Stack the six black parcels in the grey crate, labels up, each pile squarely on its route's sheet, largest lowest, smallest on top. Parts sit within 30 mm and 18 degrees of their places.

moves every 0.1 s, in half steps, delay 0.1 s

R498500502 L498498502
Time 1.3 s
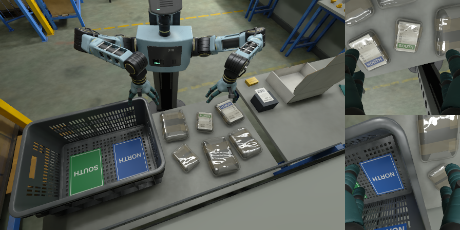C557 R469654370500600500600500502112t519434631i519566631m481566631r481434631e407606415 L565659378500600500400500498112t519566631i519434631m481434631r481566631e607616440

Lt500502499i500498499m500498499r500502499
Lt500510495i500490495m500490495r500510495
Lt500520489i500480489m500480489r500520489
Lt500524484i500476484m500476484r500524484
R498498502 Lt500518487i500480486m500480486r500520486
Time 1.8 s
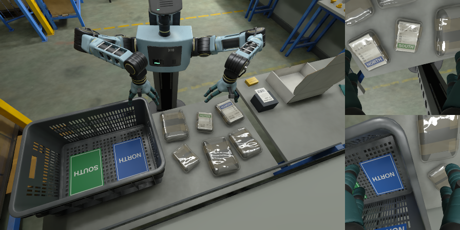C557 R469654370500600500600500502112t519434631i519566631m481566631r481434631e407606415 L565658378500600501400500498112t519576626i519425627m481425627r481575627e607616440

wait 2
Lt500501499
hold
Rt500498499i500503499m500503499r500497499
Rt500490495i500511495m500511495r500489495
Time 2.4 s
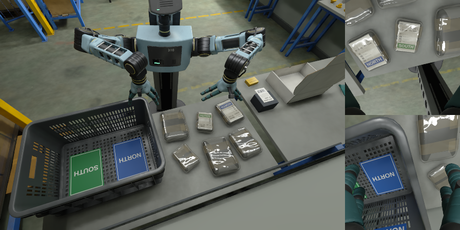C557 R469654370500600500600500502112t519434631i519566631m481566631r481434631e407606415 L565658378500600501400500498112t519594613i519405613m481405613r481595613e607616440

Rt500480489i500520489m500520489r500480489
Rt500476484i500524484m500524484r500476484
Rt500482487i500519486m500519486r500481486
hold
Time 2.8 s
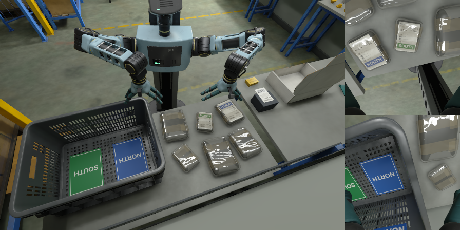C557 R469654370500600500600500502112t519415621i519583622m481583622r481417622e407606415 L565658378500600501400500498112t519595613i519405613m481405613r481595613e607616440

hold
Rt500499499
hold
R498496502i500501499m500501499r500499499 L498496502
R498486502e502488498 L498486502e500486498
R498470502e502472498 L498470502e500470498
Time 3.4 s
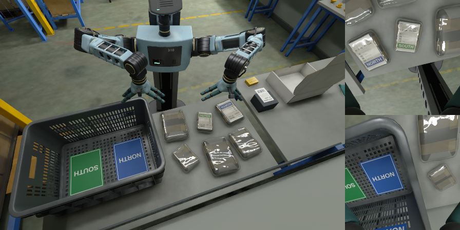C557 R469654370500600500600500502112t519406613i519594613m481594613r481406613e407606415 L565658378500600501400500498112t519595613i519405613m481405613r481595613e607616440

R498454502e502454498 L498454502e500454498
R499440504e502446500 L499440504e498444498
R499432504e504442499 L498430502e496440499
R498434502e504444499 L498434502e495440497
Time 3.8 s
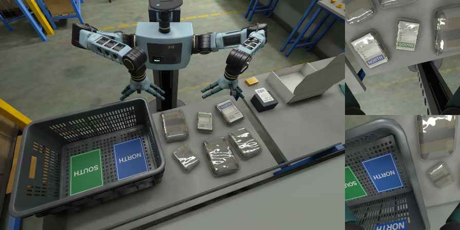C557 R469647370500600500600500502112t519406613i519594613m481594613r481406613e407600415 L565652378500600500400500498112t519595613i519405613m481405613r481595613e607610440

R498440502e502446500 L498438502e497444496
R498448502e502448498 L498446502e500446498
R498448502e502448498 L498448502e500446498
R498448502e502448498 L498448502e500446498
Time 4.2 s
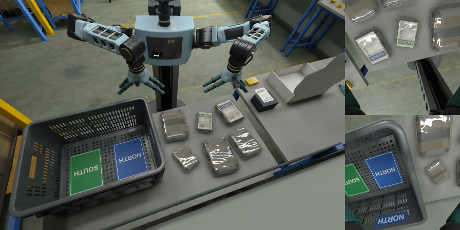C557 R469637370500600500600500502112t519406613i519594613m481594613r481406613e408590415 L565642378500600500400500498112t519595613i519405613m481405613r481595613e607601440

R498444502e502446500 L498444502e498446498
R498448502e502448498 L498446502e500448498
R498444502e502446498 L498444502e500446498
R498444502e500446498 L499444504e500444498
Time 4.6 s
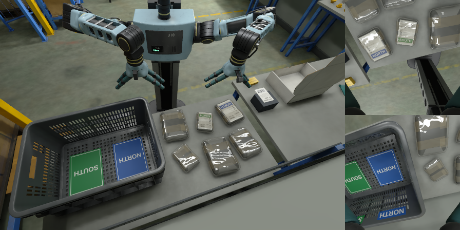C557 R469629370500600500600500502112t519406613i519594613m481594613r481406613e408581415 L565634378500600500400500498112t519595613i519405613m481405613r481595613e607592440

R498442502e500444498 L498442502e498442498
R498450502e500446498 L498450502e500444498
R498462502e500454498 L498462502e500452498
hold
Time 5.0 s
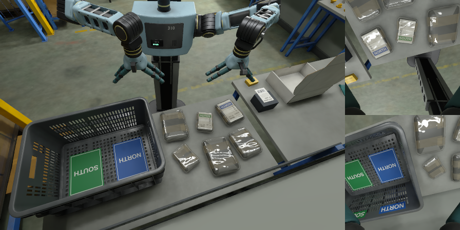C557 R469620370500600500600500502112t519406613i519594613m481594613r481406613e408572415 L565625378500600500400500498112t519595613i519405613m481405613r481595613e607583440

L498490502
L498496502
hold
hold
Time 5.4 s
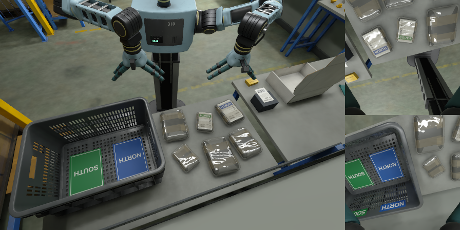C557 R469617370500600500600500502112t519406613i519594613m481594613r481406613e407569415 L565622378500600501400500498112t519595613i519405613m481405613r481595613e607579440

hold
L498498502
L495502495496504499500
L488506484492512499500
L479514469484524498500
L467520454475536497500
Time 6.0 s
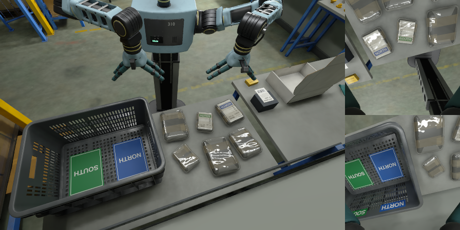C557 R469617370500600500600500502112t519406613i519594613m481594613r481406613e407569415 L565622377500600499400500500112t519595613i519405613m481405613r481595613e607579440

L455526440467550497500
L439530426459566494500
L419530414451580493500
L398530409442596490500
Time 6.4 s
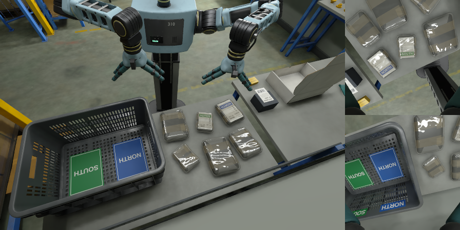C557 R469617370500600500600500502112t519406613i519594613m481594613r481406613e407569415 L559626367500599484403504525112t519595613i519405613m481405613r481595613e606580436

L370524409432612489500e485528454
L343518419423626487500e485536450
L325512436416628490500e487544451
L348516453416600504500
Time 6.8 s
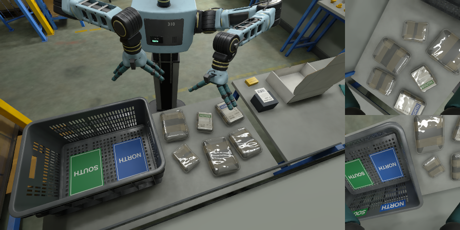C557 R469617370500600500600500502112t519406613i519594613m481594613r481406613e407569415 L540631351487588455433526570112t519595613i519405613m481405613r481595613e602583429

R499498504 L407532473430554534500e526564500
R499498504 L469554496457512567500e551576533
L507572533486496591500e565582562
L511584581512500603500e566580580
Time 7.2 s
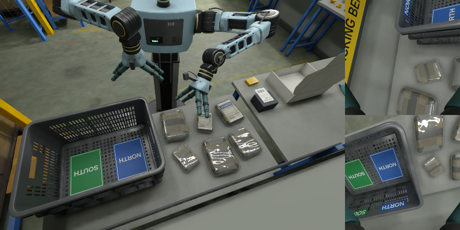C557 R468617370500600500600500502112t519406613i519594613m481594613r481406613e407568415 L520635343457562434458551575112t519595613i519405613m481405613r481595613e605591426

L497590636533514606500e559576593
L478590691553532602500e553570602
L455562726539564573500e539556591
L440514708469600521500
